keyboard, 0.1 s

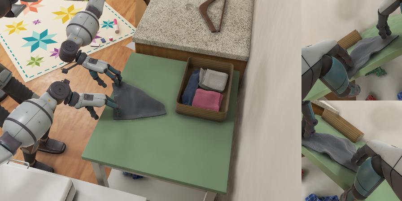R -207 1067 836, 34 94 1, 94 -34 1, 95, tips 21 0 153, 30 116 155, 5 116 154. L -209 1063 1025, 42 90 -11, -87 44 21, 58, tips 21 -19 153, 30 -97 155, 6 -97 154. Camera 1079, 0 76 65, 100 1 0

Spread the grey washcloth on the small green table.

R> a1 f2 L> f1 x1
